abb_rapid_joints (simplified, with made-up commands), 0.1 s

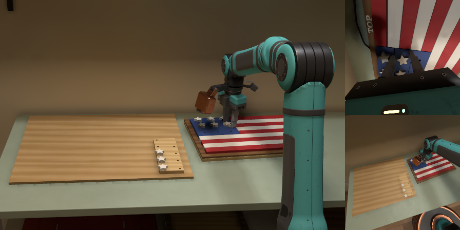R joints -20 13 101 -1 66 -111, 721 235 42, 1 -1 -100, -75 -66 0, 38. Camera -910 201 823, 89 14 -43, 17 -98 5
MoveAbsJ [-19.8,12.9,101.0,-0.6,65.7,-111.2], v10, fine, tool0;
g_MoveTo 37.9;

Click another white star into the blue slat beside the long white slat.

MoveAbsJ [-20.1,12.4,100.3,-0.6,66.9,-111.0], v30, fine, tool0;
